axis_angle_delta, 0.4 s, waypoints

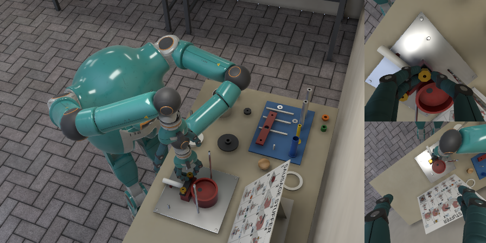R 501 -66 451, 0 0 -100, 0 100 0, 126, tips 0 -75 146, 12 74 147, -12 74 147. L 381 39 81, 4 6 -100, 33 94 7, 18, tips 0 19 146, 12 -17 146, -12 -17 147. Base. Camera 1136 -407 1463, -55 33 -77, 60 79 -10

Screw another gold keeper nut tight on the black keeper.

right position: 0.0 0.0 -0.1; rotation: -0.24 0.96 -0.14 0.1
left position: 0.0 0.0 0.0; rotation: 0.09 -0.13 -0.99 0.7; gripper: 0.1; thumb: 0.0 -1.3 -0.5; index: 0.0 0.8 -0.3; middle: 0.0 0.9 -0.4
base: 0.0 0.0 0.0
